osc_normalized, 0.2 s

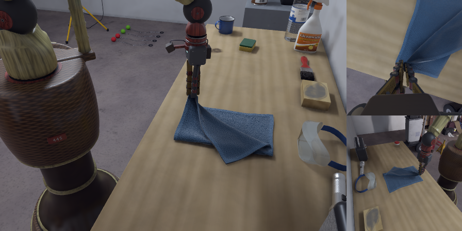R 331 465 84, 0 0 -100, 93 -37 0, 5. Camera 994 30 598, -69 37 -62, 48 88 -1

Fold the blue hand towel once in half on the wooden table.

[-0.046, 0.045, -0.158, 0.005, -0.006, 0.192, 0.91]
